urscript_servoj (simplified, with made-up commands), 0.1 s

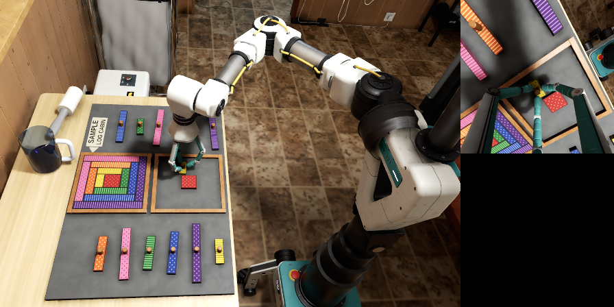R joints 85 59 -85 121 83 -89 -53, 526 -248 38, 0 0 -100, -44 90 0, 21, tips 0 -17 199, 15 8 199, -15 9 199. Torso joints 288. Base. Camera 530 456 953, -13 -63 -77, -99 7 11
servoj([1.4807, 1.0220, -1.4872, 2.1173, 1.4494, -1.5606, -0.9306])
rq_move(224)
set_thumb([0.000, -0.017, 0.199])
set_index([0.015, 0.008, 0.199])
set_middle([-0.015, 0.009, 0.199])
set_torso([0.288])
set_base([0.000, 0.000, 0.0000])

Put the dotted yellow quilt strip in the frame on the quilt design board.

servoj([1.4752, 1.0231, -1.4897, 2.1186, 1.4428, -1.5559, -0.9303])
rq_move(234)
set_thumb([0.000, -0.013, 0.199])
set_index([0.011, 0.006, 0.199])
set_middle([-0.012, 0.007, 0.199])
